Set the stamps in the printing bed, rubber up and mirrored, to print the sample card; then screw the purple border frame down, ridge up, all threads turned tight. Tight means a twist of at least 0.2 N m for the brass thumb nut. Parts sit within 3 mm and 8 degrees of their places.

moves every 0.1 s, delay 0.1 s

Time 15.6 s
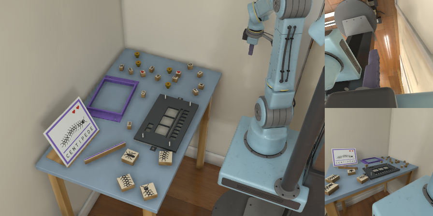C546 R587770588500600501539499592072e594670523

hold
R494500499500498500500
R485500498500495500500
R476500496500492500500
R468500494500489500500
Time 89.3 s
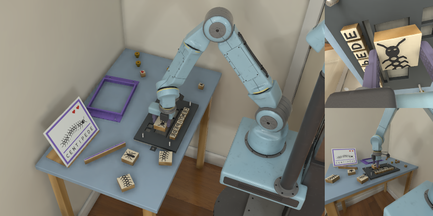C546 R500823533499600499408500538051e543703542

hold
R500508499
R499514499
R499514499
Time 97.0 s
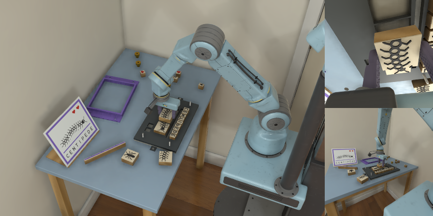C546 R494824551499600500593501462051e532707522

R500510501
R500509500
R500509500
hold
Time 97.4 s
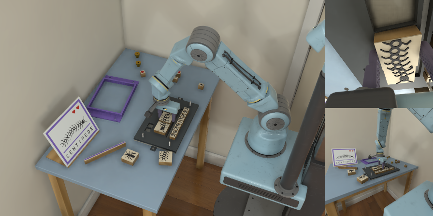C546 R494829551499600500593501462051e529710524

hold
R500502500500500500510
R500502500500500500505
hold
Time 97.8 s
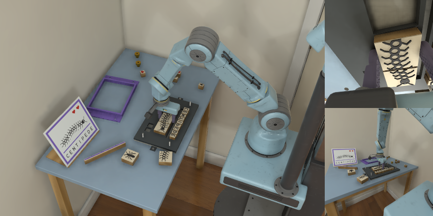C546 R494830551500600500593500462052e529711524

hold
R500498500
R499488500
R499478497500500500505
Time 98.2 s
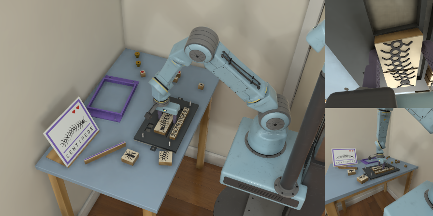C546 R494831551499600500593500462056e529711524

R498477480500497500500
R497482461500493500500
R497491447500490500500
R497497440500489500500e508494470
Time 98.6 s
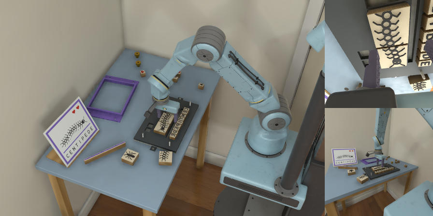C546 R493822543499600500594500467061e534705517

R497501437500489500500
R496501437500489500500
R496502439500488500500
R497504447500490500500
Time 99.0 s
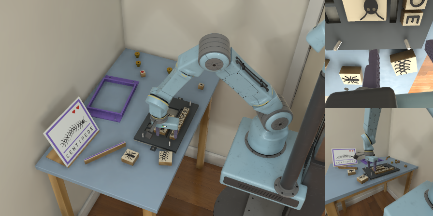C546 R492821516499600500599501483061e537704503

R498509463500493500500
R499512478500496500500
R500509491
hold
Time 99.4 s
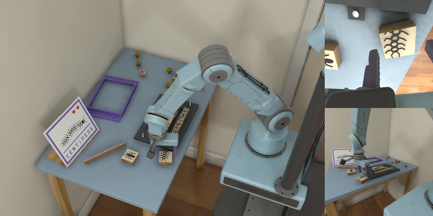C546 R491825499500600500600500494061e536706493

hold
hold
R501506499
R502513498500499500500
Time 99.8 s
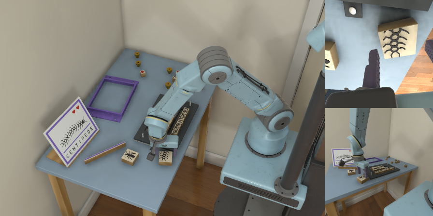C546 R491826498499600500600501494061e536707492

R502515499
R502512500500500500460
R502507500500500500460
R500502500500500500460
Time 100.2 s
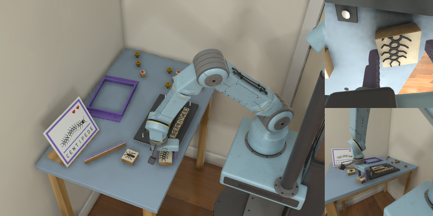C546 R492831498500600500600500495060e532710492

R500500500500500500460
R500500500500500500490
R500500500500500500490
R500500500500500501490
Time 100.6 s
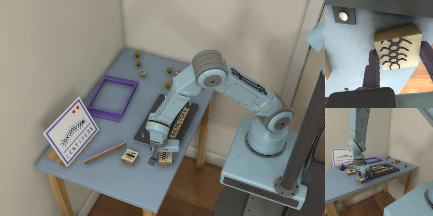C546 R492832498500600500600500495051e532710492

hold
R500498500
R499488500
R500477501500498500500
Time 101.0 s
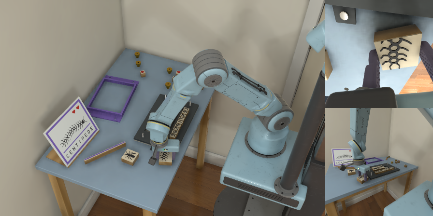C546 R492831498499600500600501495051e532710492

R503470510500487499500
R506472520500474499500
R509481529500463500500
R511493533500457500500
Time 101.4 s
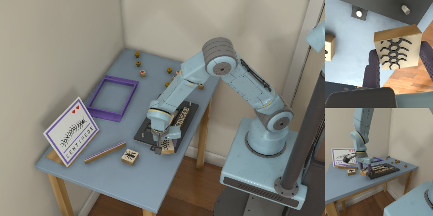C546 R493819503499600500598501522051e540702497

R511499535500454499500
R511500535500453499500
R511500535500453500500
R511500536500454500500
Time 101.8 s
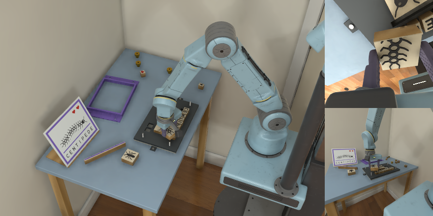C546 R498818519499600500561501579051e542699514

R511500536500453500500
R511500535500454499500
R512500535500453500500
R512500536500453500500
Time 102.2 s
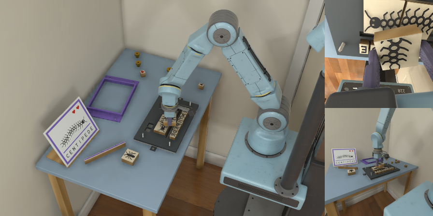C546 R503819534500600500495500600051e545698530

R511500535500454500500
R510500535500454500500
R511500536500453500500
R511502533500456500500
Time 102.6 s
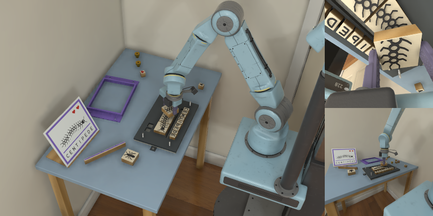C546 R508819550500600500433500574051e551699545

R508508525500467500500
R504513515500481500500
R502510506500490500500
R501503502
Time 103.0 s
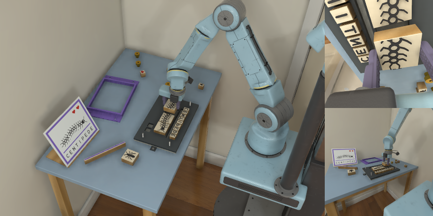C546 R511822559500600500408500539051e554702556

hold
hold
R500507500
R500514500
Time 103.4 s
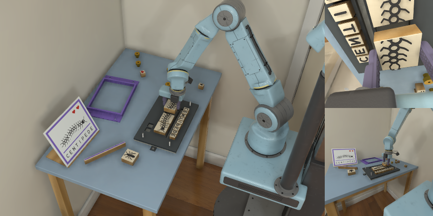C546 R511823559500600500408500538051e554703557

R500515500
R500511500
R500509500
R500508500
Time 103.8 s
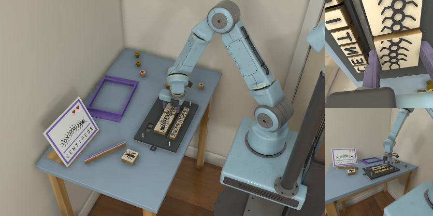C546 R511829559500600500408500538051e550706558

R500505500
hold
hold
R500501500500500500510
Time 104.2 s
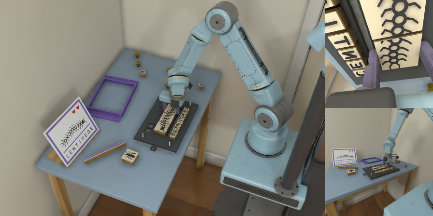C546 R511830559499600500408499538051e548707558

R500501500500500500505
hold
hold
R500494500
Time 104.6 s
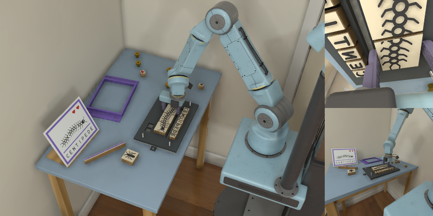C546 R511830559499600500408499538056e548707558

R501484500
R501478509500506500475
R501479527500518500500
R501486544500529500500
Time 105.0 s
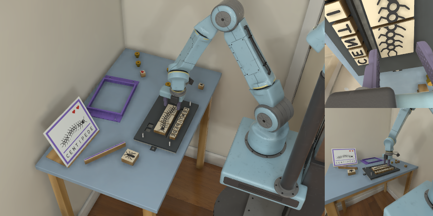C546 R511824562499600500410499544044e553704558

R502494554500537500500
R502500559500541500500
R502502560500541500500
R502501560500541500500
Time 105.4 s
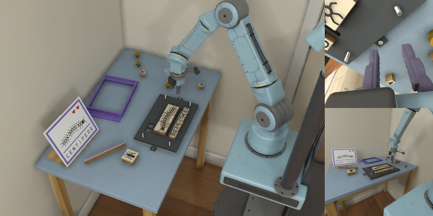C546 R512821586499600500447499585031e558705564

R502501561500541500500
R502501558500539500500
R502502555500537499500
R501505543500529499500
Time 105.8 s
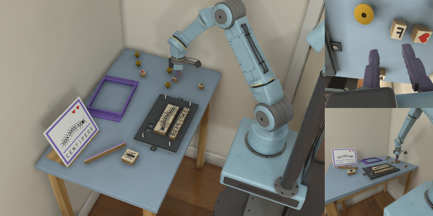C546 R513822611499600499505501600031e557712573

R500509530501520500500
R500508516501511500500
R500504506
hold
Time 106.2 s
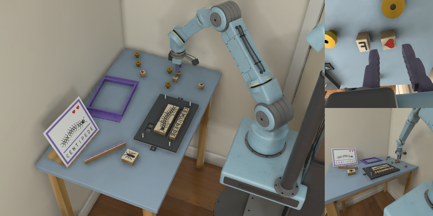C546 R513824623500600500531500595031e555719579

hold
hold
R501507500500499500500
R501515501500498500500
R501517502500498500500
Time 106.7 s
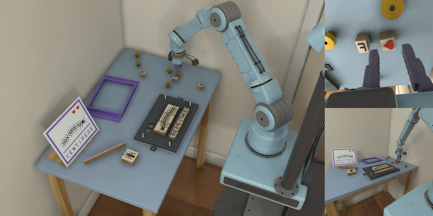C546 R513826623500600500530500595031e554719579

R500514502500499500469
R500508501
R500503501
hold
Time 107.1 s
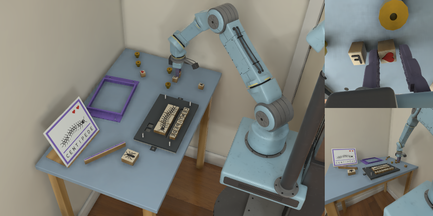C546 R513832624500600500529500596023e553723582

hold
hold
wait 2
R500498500
R500488500
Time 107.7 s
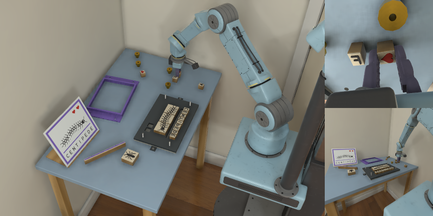C546 R513832624500600500529500596021e553723582

R499477497500499500500
R495470486500492501500
R490471471500485500500
R485481457500478500500
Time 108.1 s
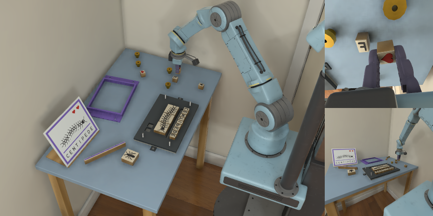C546 R513823621499600500524500597021e555717578

R481493447500473500500
R480500444500471500500
R480500442500470500500
R480499442500471500500
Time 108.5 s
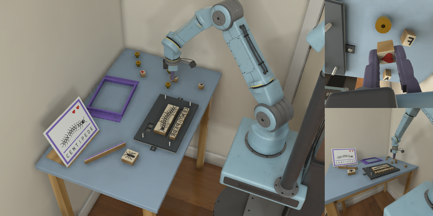C546 R505818600499600500487499599021e554710568

R479500442499471500500
R479500443500470500500
R480500443500470500500
R480500443500471500500
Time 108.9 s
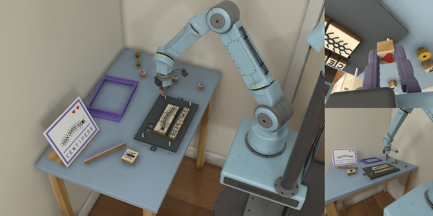C546 R496818575499600500445499584021e549707559

R480501444500472500500
R481501446500473500500
R483503452500475500500
R488509467499483500500
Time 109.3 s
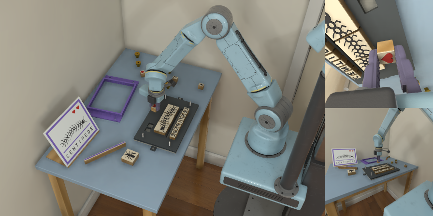C546 R488818551499600501415499553021e543707550

R494513483499492500500
R498509494500497500500
R500503499500499500500
R500500500
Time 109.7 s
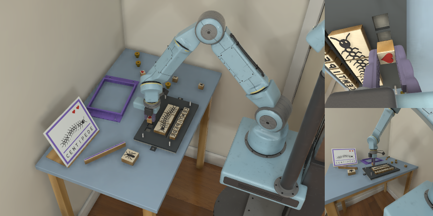C546 R484822541499600500408499538021e537710547

hold
hold
hold
R500507500
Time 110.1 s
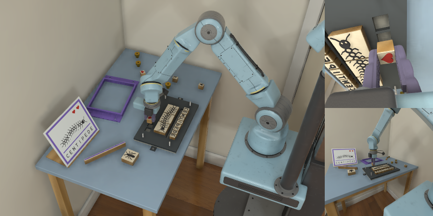C546 R484823541499600500407499538021e537710547

R500514499
R501515499
R501511500
R500509501
